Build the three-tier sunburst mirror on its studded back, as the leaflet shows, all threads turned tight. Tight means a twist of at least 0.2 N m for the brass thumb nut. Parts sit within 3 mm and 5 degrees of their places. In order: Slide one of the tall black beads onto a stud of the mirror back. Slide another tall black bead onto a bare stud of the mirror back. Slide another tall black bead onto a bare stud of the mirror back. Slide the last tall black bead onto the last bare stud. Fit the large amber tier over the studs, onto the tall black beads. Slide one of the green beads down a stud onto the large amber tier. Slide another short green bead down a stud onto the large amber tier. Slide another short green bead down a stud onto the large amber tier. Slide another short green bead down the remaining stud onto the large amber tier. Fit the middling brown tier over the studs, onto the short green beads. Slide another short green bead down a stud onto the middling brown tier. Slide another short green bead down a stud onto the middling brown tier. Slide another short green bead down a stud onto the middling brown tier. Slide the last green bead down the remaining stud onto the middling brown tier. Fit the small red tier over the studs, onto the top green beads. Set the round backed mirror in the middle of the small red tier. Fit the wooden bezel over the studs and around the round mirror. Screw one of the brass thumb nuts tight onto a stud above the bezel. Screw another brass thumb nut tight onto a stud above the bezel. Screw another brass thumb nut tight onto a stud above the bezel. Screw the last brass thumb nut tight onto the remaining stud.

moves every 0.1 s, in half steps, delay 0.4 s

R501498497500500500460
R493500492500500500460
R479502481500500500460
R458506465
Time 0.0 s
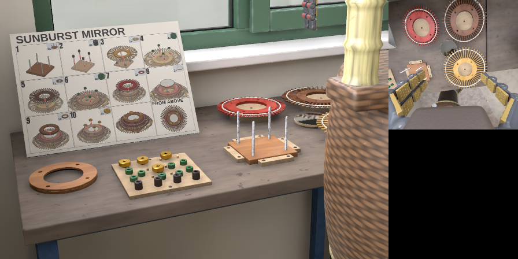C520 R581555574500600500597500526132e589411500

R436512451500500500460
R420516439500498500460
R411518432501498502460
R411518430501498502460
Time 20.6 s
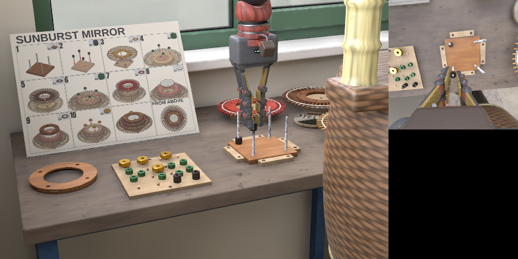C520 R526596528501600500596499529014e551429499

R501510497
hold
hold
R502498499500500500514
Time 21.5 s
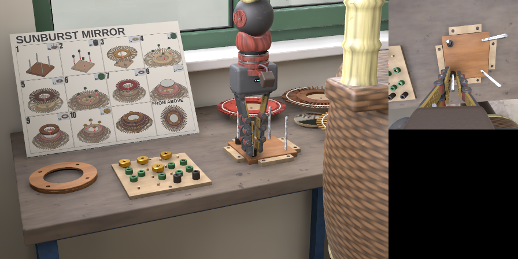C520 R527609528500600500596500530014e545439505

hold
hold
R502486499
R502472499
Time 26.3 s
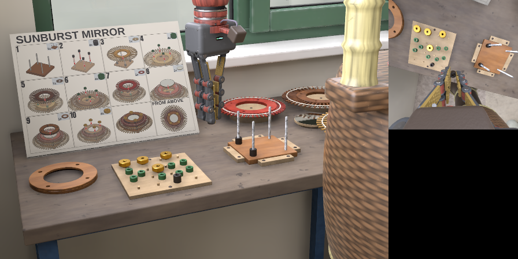C520 R505584513499600500578501562013e545421485

R572498582
R572498582
R568504577
R561510567
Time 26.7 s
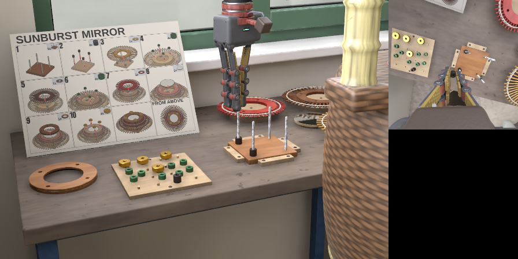C520 R520584531499600499578501562013e553422494

R541520544
R519526521
R506520505
hold
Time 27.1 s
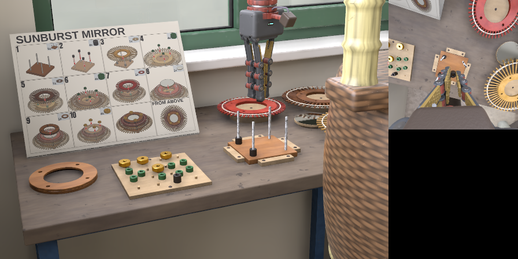C520 R532584545499600499578501562013e561423503

hold
hold
R504498499500500500500
hold
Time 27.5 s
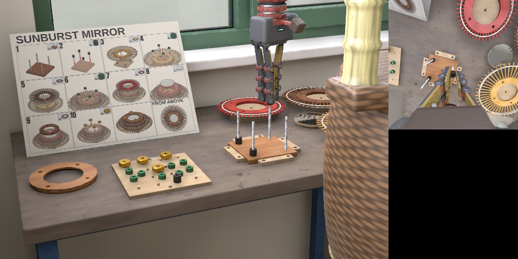C520 R539589554500600500578500562013e562427508

R502500499
R502504499
R501510497
R501512497
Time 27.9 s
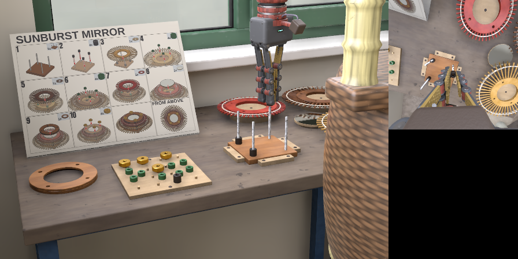C520 R539589553500600500578500562013e562427508

R501522497
R504534499
R503548497
R502552499
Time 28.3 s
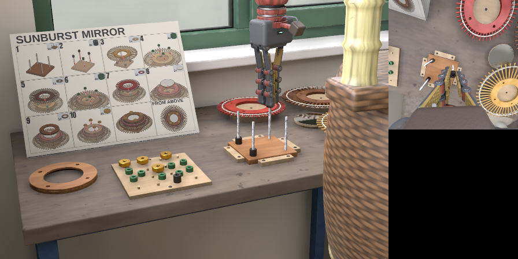C520 R539590554500600500578500562013e562428509

R501552497
R502546499
R504538499
R503526497
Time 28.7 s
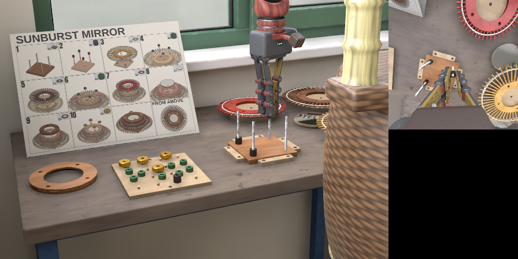C520 R539597554500600500578500562013e560433513

R501512497
R502502499
hold
hold
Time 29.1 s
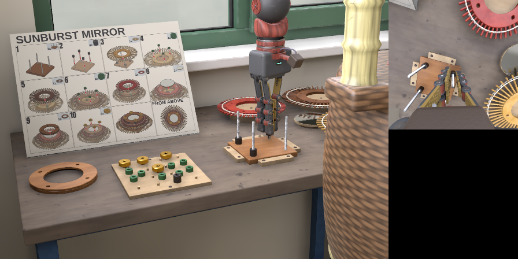C520 R538607554500600500578500562013e557441518

R502498499
hold
hold
hold
